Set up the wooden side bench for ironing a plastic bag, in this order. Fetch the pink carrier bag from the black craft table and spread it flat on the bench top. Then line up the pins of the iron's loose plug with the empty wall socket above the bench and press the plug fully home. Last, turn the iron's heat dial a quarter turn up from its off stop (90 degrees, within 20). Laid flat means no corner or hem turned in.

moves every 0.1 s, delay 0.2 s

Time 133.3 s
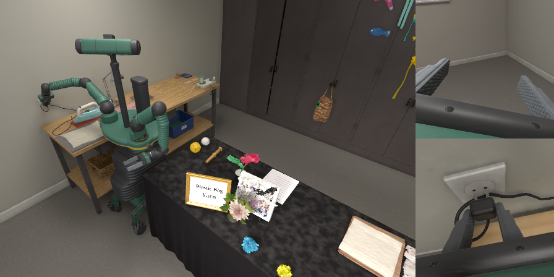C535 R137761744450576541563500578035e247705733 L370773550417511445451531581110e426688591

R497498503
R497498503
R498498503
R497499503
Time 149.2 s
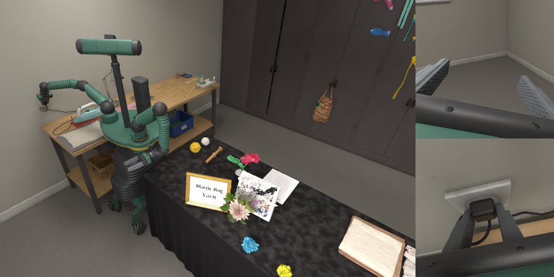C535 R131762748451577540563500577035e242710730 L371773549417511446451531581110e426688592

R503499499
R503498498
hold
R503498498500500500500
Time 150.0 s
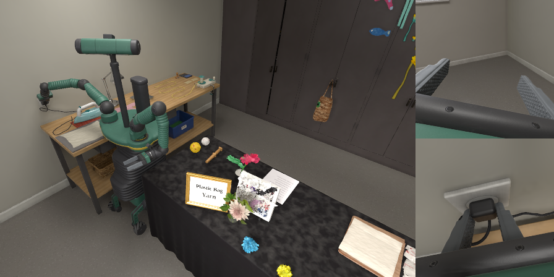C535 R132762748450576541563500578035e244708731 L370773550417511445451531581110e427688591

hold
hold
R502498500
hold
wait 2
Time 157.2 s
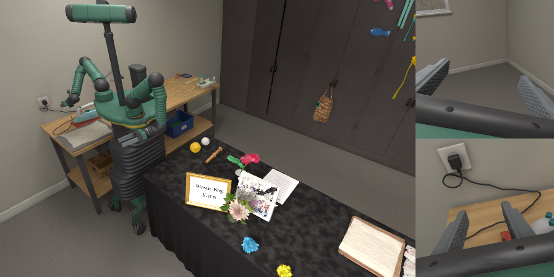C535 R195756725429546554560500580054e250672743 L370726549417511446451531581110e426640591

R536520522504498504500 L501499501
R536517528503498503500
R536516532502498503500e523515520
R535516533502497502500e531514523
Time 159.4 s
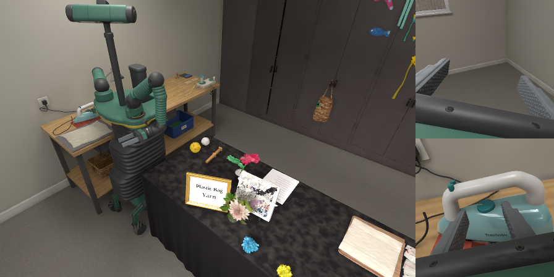C535 R231777752419531550553500585054e266691757 L370726550417511446451531581110e427640592

R497501503500496500500
R495503505500492500500
R493505508500489500500
R490507510500487500500
R489507511500485500500
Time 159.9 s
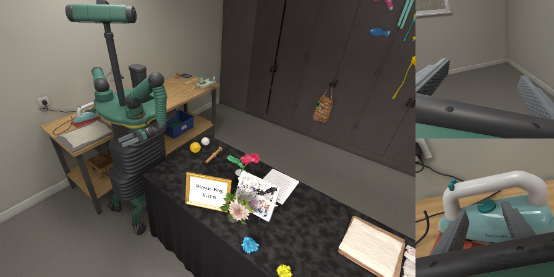C535 R230778754416531544546500589054e266689756 L370726550417511446451531581110e427640591

R491507510500486500500
R493506509500488499500
R495505506500491499500
R496502504500494500500
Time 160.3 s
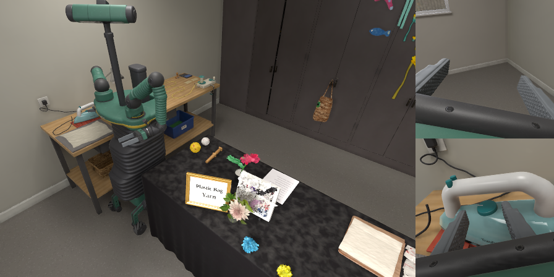C535 R226782758408530526527500596054e265688756 L370726550417511446451531581110e427640591

hold
hold
hold
hold
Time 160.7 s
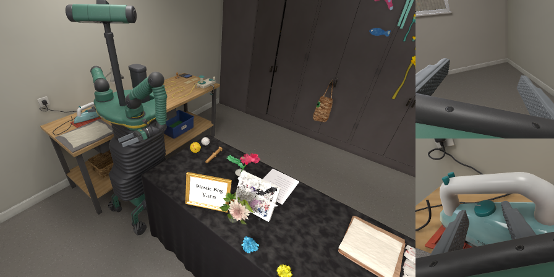C535 R224783760407531519520500598054e264688756 L370726550417511446451531581110e427640591

R498499500
R496500501
R494501501500499499500
R492501501
R489501502e503499501
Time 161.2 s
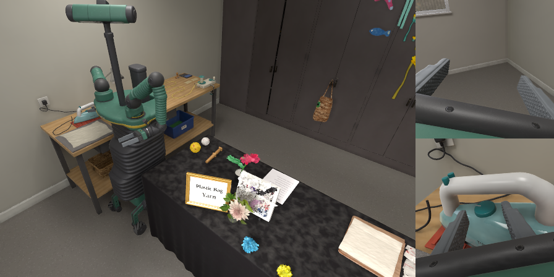C535 R223783760407531519520500598054e264688755 L370726550417511445451531581110e427640591

R488502503e504499502
R489502503e502499501
R490501502e500498500
R491500501500499500500e500499500
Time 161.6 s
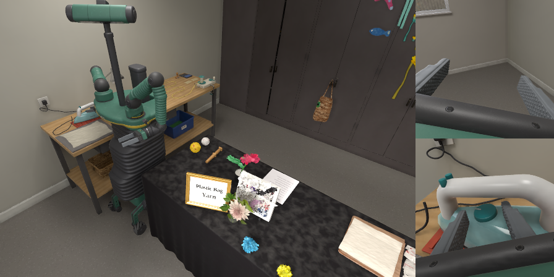C535 R219784761407531518519500598054e264687756 L370726550417511446451531581110e427640591

R493500501e502499501
R495500500e500500500
R497500500
hold
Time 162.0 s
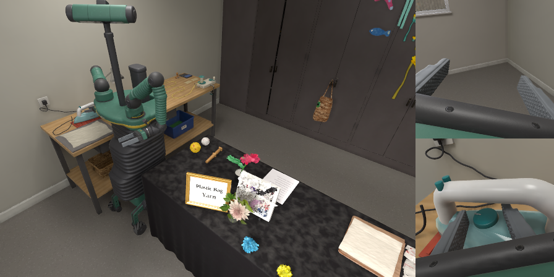C535 R215785762407531518518500598054e265687756 L370726550417511446451531581110e426640592

hold
R500500500500500500460
R500500500500500500460
R500500500500500500460
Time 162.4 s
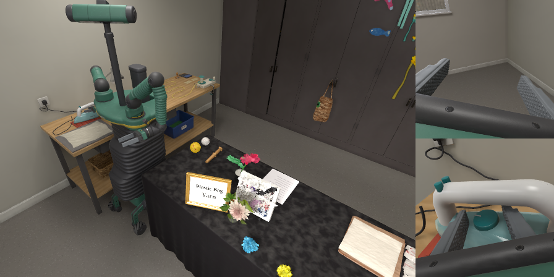C535 R215785762407531518519500598052e264687756 L370726550417511446451531581110e426640592

R500500501500501499490
R500500501500501499490
R500500501500500500490
hold
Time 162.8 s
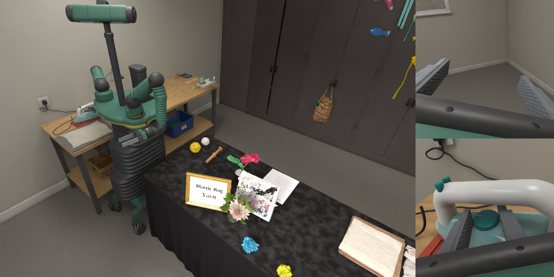C535 R215785762407531518519500598041e264687755 L371726550417511445451531581110e426640592

hold
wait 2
R500500501500502499500
R500500501500505499500
R500500501500509499500
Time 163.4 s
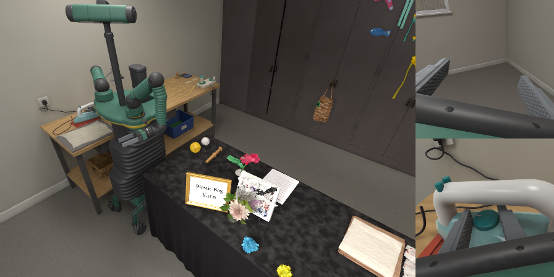C535 R215785762407531518519500598041e264687755 L370726549417511446451531581110e426640592

R500500502500512500500
R500500502500515500500
R500500502500517500500
R500500502500517500500
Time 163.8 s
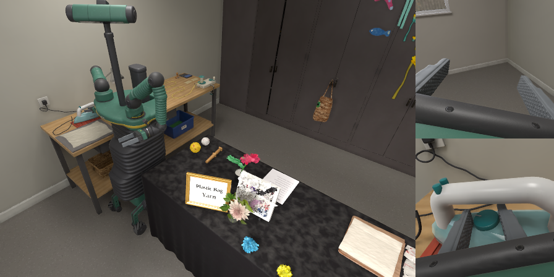C535 R215785762410531531532500595041e264688756 L371726549417511445451531581110e427640592

R500500502500517500500
R500500502500517500500
R500500502500518500500
R500500502500518500500
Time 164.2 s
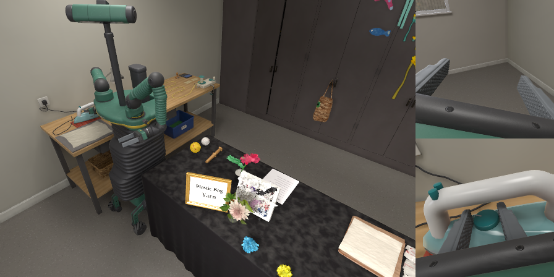C535 R215785762421531553556500583041e264692755 L370726549417511445451531581110e426640592

R500500502500517500500
R500500502500515500500
R501500502500513500500
R500500502500509500500
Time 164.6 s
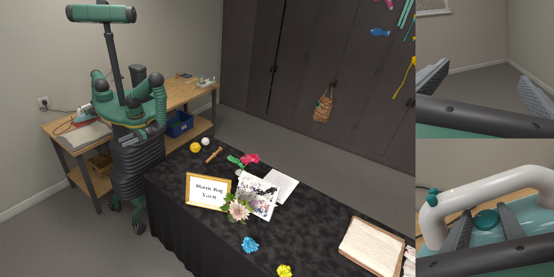C535 R215785762438531572575500566041e263698754 L370726549417511446451531581110e426640592

R500500501500506500500
hold
hold
R500500501
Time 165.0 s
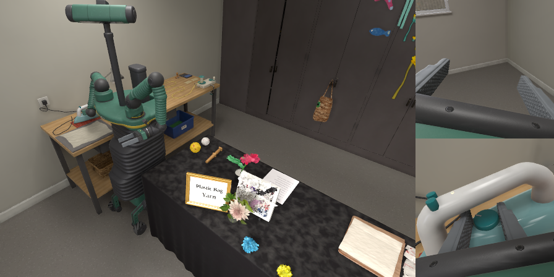C535 R215785762447532579583500556041e262701754 L370726549417511446451531581110e426640592

hold
hold
R500499500
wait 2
L500499500
R500499500500500500510
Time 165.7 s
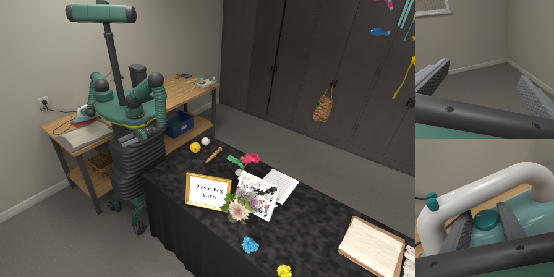C535 R215785762447531579583500556041e262701754 L370726550417511445451531581110e426640592

hold
hold
hold
R500499500500499500500
R500500501500497500500
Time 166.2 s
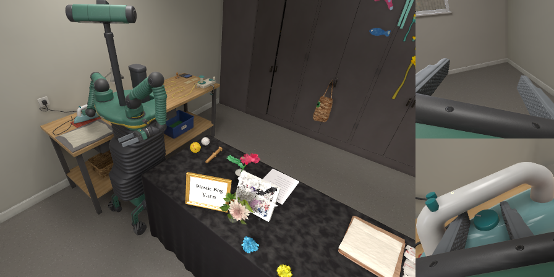C535 R215785762447531579583500556051e262701754 L370726550417511446451531581110e426640592

R500500501500495500500
R500500501500491500500
R499500500500487500500
R499500500500484500500
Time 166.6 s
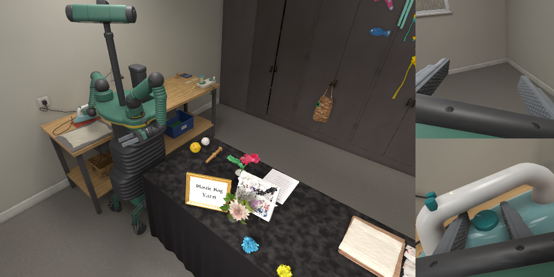C535 R215785763441531575579500562051e263699754 L370726550417511446451531581110e426640591

R499500500500483500500
R499500500500482500500
R499500500500482500500
R499500500500482500500
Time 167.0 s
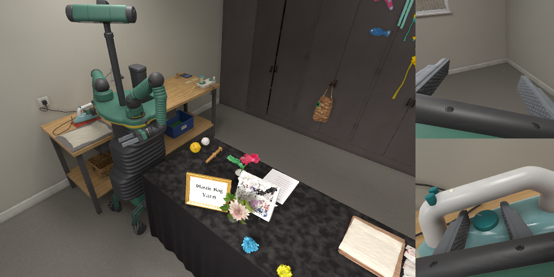C535 R215785763425530559562500579051e264693755 L370726550417511445451531581110e426640591

R499500500500482499500
R499500500500482499500
R500500499500483499500
R500501499499485499500
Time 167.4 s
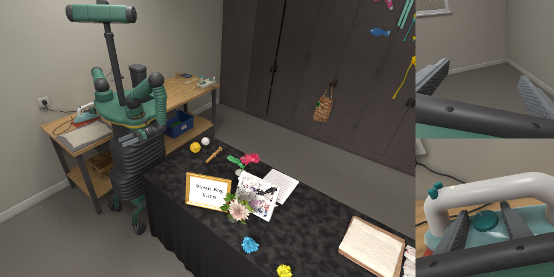C535 R215785763412530537539500592051e265689756 L370726550417511446451531581110e426640591

R500501499500488499500
R499501500500491500500
R499501500500495500500
R499501500500498499500
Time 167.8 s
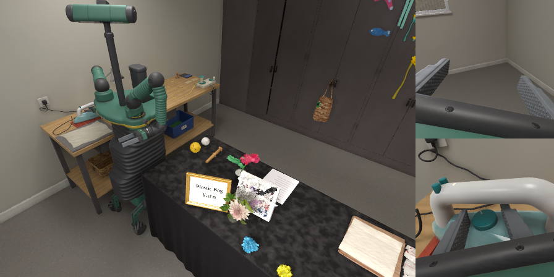C535 R215785762407530520521500598050e266688756 L371726550417511446451531581110e426640591

hold
hold
R499501500500500500460
R499501500500500500460
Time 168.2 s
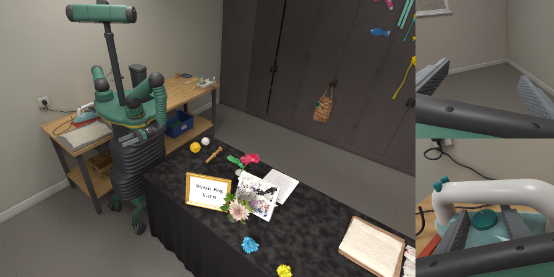C535 R215785762407531518519500598051e266687756 L371726550417511446451531581110e426640592

R499501500500501499460
R499501502500501499490
R499501502500501499490
R499501502500503500490
